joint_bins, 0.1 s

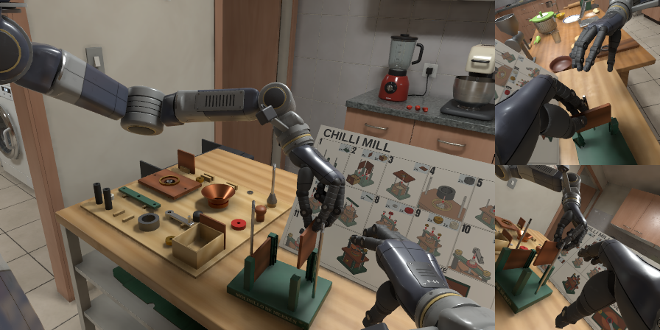R joints 37 51 -50 46 115 -81 -85, 580 -140 1034, 5 65 -75, 26 72 64, 96, tips 15 -12 123, 21 106 124, 4 106 125, -13 107 122, -28 104 102. L joints 24 62 -66 65 87 -62 -14, 570 -2 1047, -25 -32 -92, -67 74 -7, 0, tips 16 -40 124, 25 -54 126, 7 -55 125, -10 -43 56, -22 -42 51. Torso joints 703. Base. Camera 269 -473 1392, 31 86 -40, 94 -33 3

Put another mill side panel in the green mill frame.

128 128 128 128 128 128 128 255 128 128 128 128 128 128 128 128 128 128 128 128 128 128 128 128 127 128 128 128 128 127 0 128 128 128 128 128 128 128 128 128 128 128 128 128 128 128 128 128 128 128
